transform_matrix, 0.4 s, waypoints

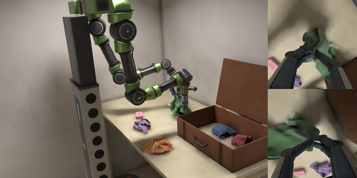R 494 -171 123, 0 0 -100, -48 -88 0, 0, tips 0 -8 141, 12 9 144, -12 9 144. L 549 -1 139, 1 -2 -100, 55 -83 2, 0, tips 0 9 146, 12 -7 148, -12 -8 148. Base. Camera -469 -1557 815, 38 87 -31, 90 -43 -9
right matrix: 0.877 -0.480 0.000 0.494 -0.480 -0.877 0.003 -0.171 -0.002 -0.003 -1.000 0.123; gripper: 0.000; thumb: 0.000 -0.008 0.141; index: 0.012 0.009 0.144; middle: -0.012 0.009 0.144
left matrix: 0.834 0.552 0.009 0.549 0.552 -0.833 -0.024 -0.001 -0.006 0.025 -1.000 0.139; gripper: 0.000; thumb: 0.000 0.009 0.146; index: 0.012 -0.007 0.148; middle: -0.012 -0.008 0.148
base: 0.000 0.000 0.000

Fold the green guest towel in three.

right matrix: 0.857 -0.515 0.006 0.505 -0.515 -0.857 0.000 -0.156 0.005 -0.003 -1.000 0.170; thumb: 0.000 0.005 0.135; index: 0.012 -0.003 0.139; middle: -0.012 -0.003 0.139
left matrix: 0.808 0.589 0.004 0.545 0.589 -0.808 0.001 0.023 0.003 0.002 -1.000 0.179; thumb: 0.000 -0.017 0.132; index: 0.012 0.014 0.137; middle: -0.012 0.014 0.137
